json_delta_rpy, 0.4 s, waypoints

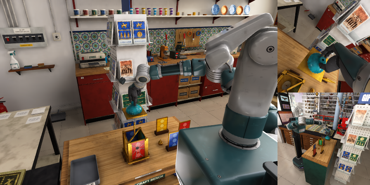R 619 164 1065, 0 0 -100, 97 23 0, 21, tips 15 29 124, 23 65 125, 5 65 126, -10 43 56, -22 42 51. Base. Camera -198 266 1482, 91 -15 -40, -17 -99 -2

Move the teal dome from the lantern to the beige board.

{"arm": {"position": {"x": 44.2, "y": -5.3, "z": -95.0}, "rotation": {"roll": 0.1, "pitch": -0.4, "yaw": 0.0}, "grip": 0.06, "thumb": {"thumb_x": 1.0, "thumb_y": 14.7, "thumb_z": -4.2}, "index": {"index_x": -0.9, "index_y": -6.5, "index_z": -2.1}, "middle": {"middle_x": 0.0, "middle_y": -8.1, "middle_z": -3.1}, "ring": {"ring_x": -0.1, "ring_y": 0.6, "ring_z": -0.4}, "little": {"little_x": 0.5, "little_y": -0.5, "little_z": 0.6}}, "base": {"forward": -0.1, "left": 0.0, "turn_left": 0.0}}
